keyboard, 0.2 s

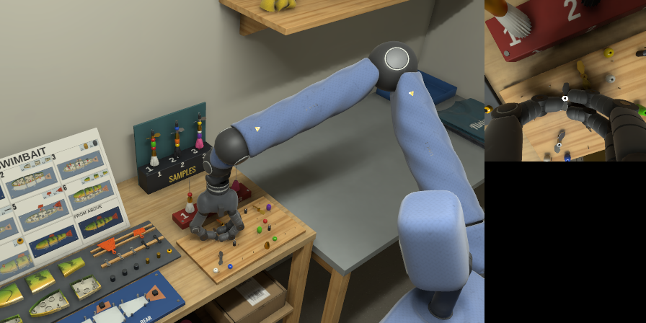R -21 1043 1061, 0 100 0, 97 0 24, 5, tips 0 -14 159, 15 13 160, -15 13 160. Base. Camera 1937, 3 59 81, 100 -5 0

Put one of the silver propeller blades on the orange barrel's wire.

> x5 thumb 0 1 0 index 0 -3 0 middle 0 -3 0
